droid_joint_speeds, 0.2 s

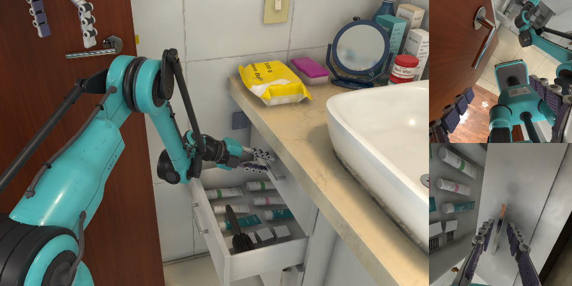R joints -11 76 154 -59 60 -16, 767 -231 638, 64 -63 -44, 31 -31 90, 32. L joints -12 -7 85 0 90 12, 406 97 1079, 0 0 -100, 0 -100 0, 116. Torso joints 13. Camera -113 -530 1349, 72 39 -57, 48 -88 0

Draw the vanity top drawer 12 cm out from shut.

[0.00, 0.00, 0.00, 0.00, 0.00, 0.00, 1.00, 0.00, 0.00, 0.00, 0.00, 0.00, 0.00, 0.00, 0.000]
